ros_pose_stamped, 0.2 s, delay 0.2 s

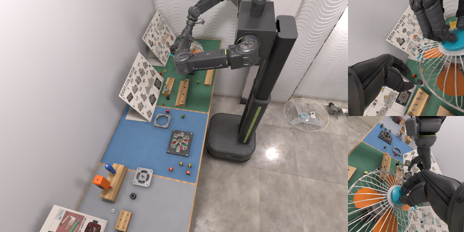R 446 -225 254, 0 0 -100, 43 90 0, 14, tips 13 26 105, 20 52 106, 5 52 105, -8 34 56, -18 33 50. L 512 -112 229, 8 1 -100, -88 46 -7, 22, tips 12 -21 105, 20 -56 106, 6 -56 105, -9 -34 55, -18 -33 50. Base. Camera 174 1001 1127, 21 -53 -82, -97 -23 -9
right_pose: {position: {x: 0.4461, y: -0.2248, z: 0.2543}, orientation: {x: 0.221, y: 0.975, z: -0.002, w: 0.001}}
right_gripper: {position: 0.0135}
right_thumb: {thumb_x: 0.0125, thumb_y: 0.0260, thumb_z: 0.1049}
right_index: {index_x: 0.0197, index_y: 0.0521, index_z: 0.1056}
right_middle: {middle_x: 0.0052, middle_y: 0.0521, middle_z: 0.1052}
right_ring: {ring_x: -0.0085, ring_y: 0.0337, ring_z: 0.0556}
right_little: {little_x: -0.0179, little_y: 0.0326, little_z: 0.0496}
left_pose: {position: {x: 0.5115, y: -0.1116, z: 0.2292}, orientation: {x: -0.518, y: 0.854, z: -0.016, w: 0.037}}
left_gripper: {position: 0.0223}
left_thumb: {thumb_x: 0.0123, thumb_y: -0.0215, thumb_z: 0.1049}
left_index: {index_x: 0.0199, index_y: -0.0564, index_z: 0.1056}
left_middle: {middle_x: 0.0058, middle_y: -0.0563, middle_z: 0.1052}
left_ring: {ring_x: -0.0087, ring_y: -0.0337, ring_z: 0.0551}
left_little: {little_x: -0.0178, little_y: -0.0326, little_z: 0.0496}
base: {forward: 0.0000, left: 0.0000, turn_left: 0.000}

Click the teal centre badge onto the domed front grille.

right_pose: {position: {x: 0.4465, y: -0.2250, z: 0.2463}, orientation: {x: 0.221, y: 0.975, z: -0.002, w: 0.001}}
right_gripper: {position: 0.0133}
right_thumb: {thumb_x: 0.0126, thumb_y: 0.0261, thumb_z: 0.1049}
right_index: {index_x: 0.0197, index_y: 0.0520, index_z: 0.1056}
right_middle: {middle_x: 0.0051, middle_y: 0.0522, middle_z: 0.1052}
right_ring: {ring_x: -0.0088, ring_y: 0.0339, ring_z: 0.0552}
right_little: {little_x: -0.0176, little_y: 0.0325, little_z: 0.0496}
left_pose: {position: {x: 0.5114, y: -0.1117, z: 0.2292}, orientation: {x: -0.518, y: 0.854, z: -0.016, w: 0.037}}
left_thumb: {thumb_x: 0.0124, thumb_y: -0.0214, thumb_z: 0.1049}
left_ring: {ring_x: -0.0087, ring_y: -0.0337, ring_z: 0.0550}
left_little: {little_x: -0.0175, little_y: -0.0325, little_z: 0.0496}
